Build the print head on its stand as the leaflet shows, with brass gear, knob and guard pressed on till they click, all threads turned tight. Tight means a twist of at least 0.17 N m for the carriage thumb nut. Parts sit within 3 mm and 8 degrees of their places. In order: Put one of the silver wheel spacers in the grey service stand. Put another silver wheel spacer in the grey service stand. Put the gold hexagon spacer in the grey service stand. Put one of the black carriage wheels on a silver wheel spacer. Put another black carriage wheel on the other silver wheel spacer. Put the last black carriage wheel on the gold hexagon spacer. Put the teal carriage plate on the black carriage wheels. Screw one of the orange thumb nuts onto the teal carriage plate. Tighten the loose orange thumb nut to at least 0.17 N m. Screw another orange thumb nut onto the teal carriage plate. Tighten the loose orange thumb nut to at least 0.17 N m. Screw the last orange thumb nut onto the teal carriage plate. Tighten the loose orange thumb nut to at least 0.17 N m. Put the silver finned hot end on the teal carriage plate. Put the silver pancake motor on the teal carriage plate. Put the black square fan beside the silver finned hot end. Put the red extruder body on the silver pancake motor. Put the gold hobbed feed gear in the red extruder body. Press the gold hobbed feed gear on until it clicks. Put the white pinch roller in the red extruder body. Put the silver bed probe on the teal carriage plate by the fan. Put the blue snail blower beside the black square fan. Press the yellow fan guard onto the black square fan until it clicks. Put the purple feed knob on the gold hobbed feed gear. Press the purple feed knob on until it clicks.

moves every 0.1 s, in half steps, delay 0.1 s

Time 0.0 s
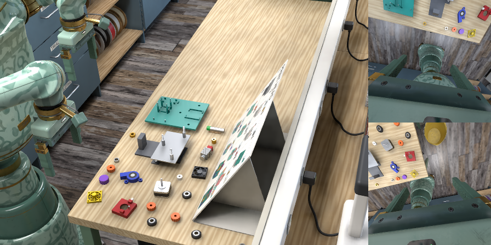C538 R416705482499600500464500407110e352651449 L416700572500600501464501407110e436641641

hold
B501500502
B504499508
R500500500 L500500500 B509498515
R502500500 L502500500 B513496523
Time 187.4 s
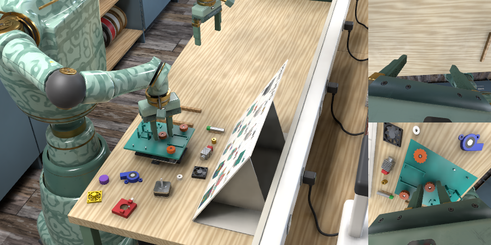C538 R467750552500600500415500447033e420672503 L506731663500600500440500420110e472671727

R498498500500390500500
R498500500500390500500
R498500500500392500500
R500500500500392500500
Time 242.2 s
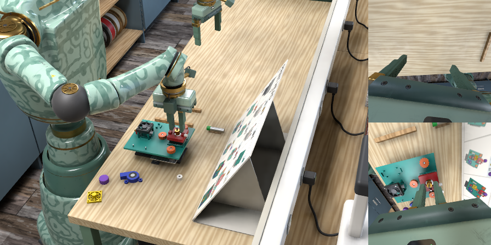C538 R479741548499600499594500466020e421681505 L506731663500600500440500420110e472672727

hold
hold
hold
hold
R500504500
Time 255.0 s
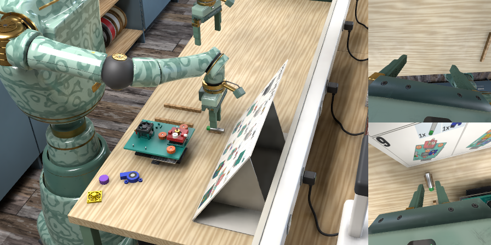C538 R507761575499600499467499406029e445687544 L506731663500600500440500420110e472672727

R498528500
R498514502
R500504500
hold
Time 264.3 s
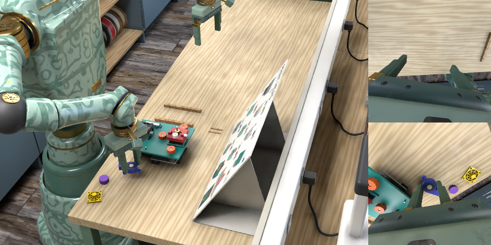C538 R446750527500600500422500437034e390672488 L506731663500600500440500420110e472672727

R517448558500548502500
R522476571500550500500
R522498571500544500500
R518512554502532500500
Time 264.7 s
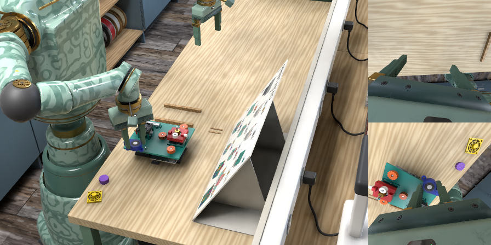C538 R450744539499600499407499463034e398668491 L506731663500600500440500420110e472672727

R512514536502518498500
R504510519500508498500
hold
hold
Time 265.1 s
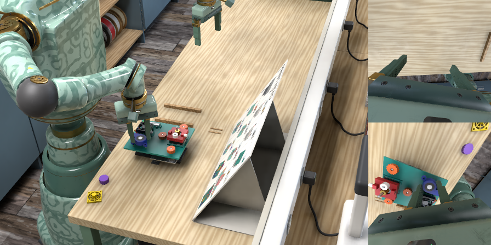C538 R452746546499600499403499475034e406668494 L506731663500600500440500420110e472672727

hold
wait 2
R500498498
hold
hold
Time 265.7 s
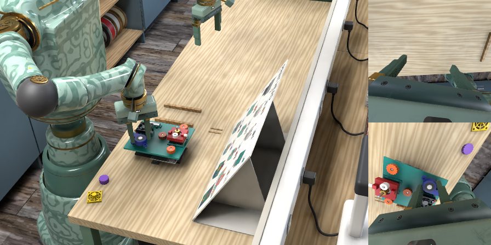C538 R452746545499600499403499475034e406669494 L506731663500600500440500420110e472672727

hold
R498500500
R498502500
R498504500
R500506502
R500508502
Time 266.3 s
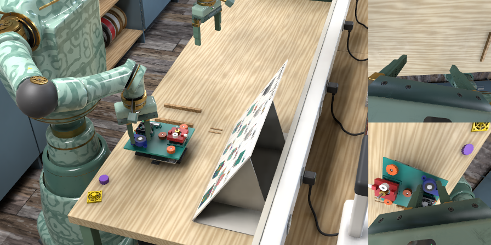C538 R452747545499600499403499475034e406669494 L506731663500600500440500420110e472672727

R498510500
R498510500
R500508500
R500506500
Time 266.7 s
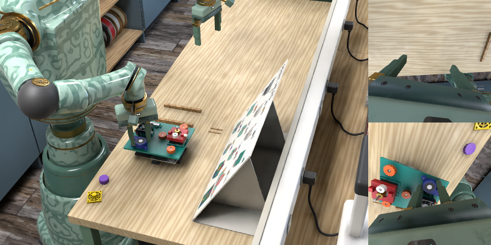C538 R452749545499600499403499475034e407670494 L506731663500600500440500420110e472672727

hold
hold
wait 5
R498500500500500500510
R498500500500500500507
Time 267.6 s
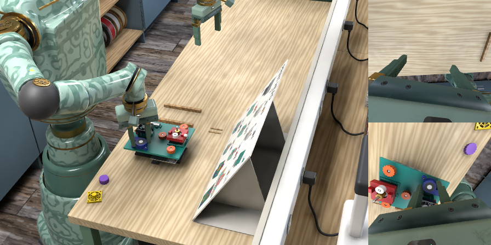C538 R452749545499600499403499475039e407670495 L506731663500600500440500420110e472672727

hold
hold
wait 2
R495476493500496500500
R486456484500490500497
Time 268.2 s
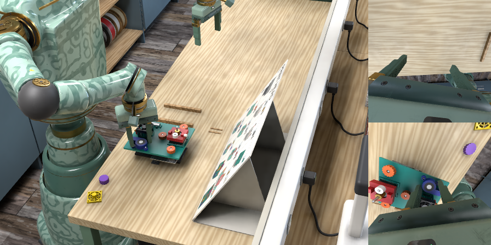C538 R451748545499600499403499474041e406670494 L506731663500600500440500420110e472672727

R468472464500474500500
R450502444500456500497
R445518437502446500500
R447522439500444500500
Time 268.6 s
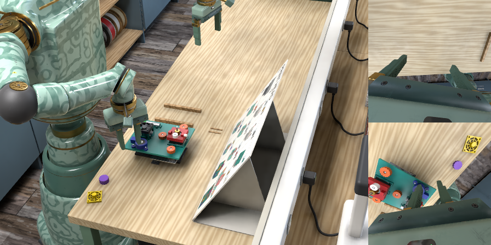C538 R442746535499600500415500448037e391670488 L506731663500600500440500420110e472672727

R450522444500442500500
R452520448500442502496
R454520446498442500500
R452520444498442500497
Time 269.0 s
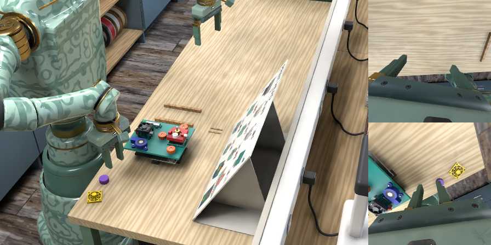C538 R433750525499600501440500420033e378673486 L506731663500600500440500420110e472672727

R449522441500444500500
R448522443500450500500
R457522453500462502500
R470520464498476502500
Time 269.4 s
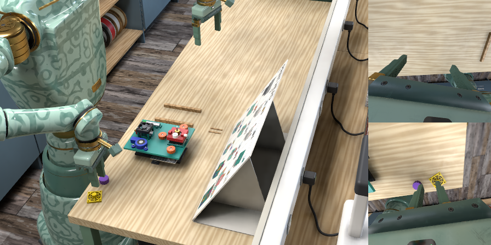C538 R422755511499600501477501403030e359675487 L506731663500600500440500420110e472672727

R482512480498488500500
hold
hold
hold
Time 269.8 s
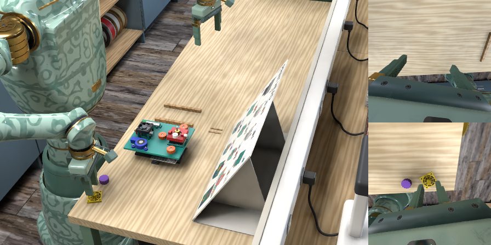C538 R420757509500600500482500402030e357675487 L506731663500600500440500420110e472672727

hold
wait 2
R502500502
hold
hold
